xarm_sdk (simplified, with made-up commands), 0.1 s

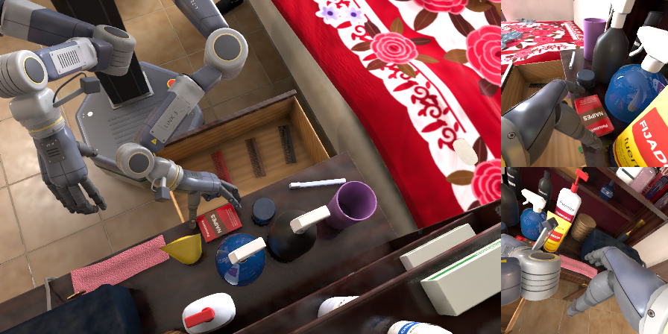R 519 -99 351, 8 13 -99, 98 -18 6, 96, tips 15 -12 123, 21 106 124, 4 106 125, -13 107 122, -28 104 102. L 647 96 188, 62 0 -79, 0 -100 0, 96, tips 15 12 123, 23 -106 124, 6 -106 125, -10 -40 66, -22 -39 60. Camera 842 53 1079, -28 18 -94, 42 90 5
right.set_servo_cartesian([518.8, -99.0, 350.7, 176.5, -8.0, 80.0])
right.set_gripper_position(850)
right.move_thumb(14.9, -12.0, 123.1)
right.move_index(21.1, 105.6, 124.2)
right.move_middle(3.9, 106.3, 125.3)
right.move_ring(-12.6, 106.7, 121.6)
right.move_little(-28.2, 104.3, 102.2)
left.set_servo_cartesian([647.4, 95.6, 188.1, -179.9, -38.1, -0.2])
left.set_gripper_position(850)
left.move_thumb(15.1, 12.3, 123.0)
left.move_index(23.2, -105.6, 124.3)
left.move_middle(5.9, -106.1, 125.3)
left.move_ring(-9.8, -40.4, 66.4)
left.move_little(-21.7, -39.2, 60.1)

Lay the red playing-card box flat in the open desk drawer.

right.set_servo_cartesian([518.6, -99.1, 350.7, 176.5, -8.0, 80.0])
left.set_servo_cartesian([658.5, 95.1, 173.2, -179.9, -38.1, -0.2])
left.move_thumb(15.0, 11.9, 123.1)
left.move_index(22.6, -105.6, 124.3)
left.move_middle(5.5, -106.2, 125.3)
left.move_ring(-9.8, -40.6, 66.6)
left.move_little(-21.4, -39.5, 60.4)
